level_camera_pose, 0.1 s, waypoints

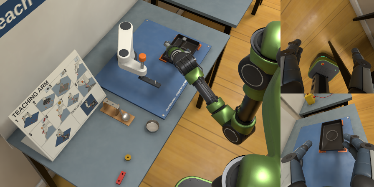R 200 1140 1072, 23 56 79, 88 23 -42, 81, tips 0 -50 146, 12 49 147, -12 49 147. L -250 1363 198, -12 99 8, -19 -10 98, 126, tips 0 75 145, 12 -74 147, -12 -74 147. Base. Camera 2092, 1 82 57, 100 -1 0
R550785518523556579588523458081t500500500i500500500m500500500 L437841300488599508481490598126t500500500i500500500m500500500 B500500500

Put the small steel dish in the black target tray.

R539774511509551585587537468082
